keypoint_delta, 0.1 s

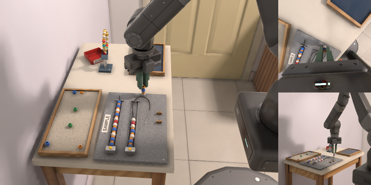R 10 589 719, 0 100 0, 87 0 50, 11. Base. Camera 637, 0 66 75, 100 0 0

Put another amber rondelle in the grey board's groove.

R499504499493499497507499505 B500500500
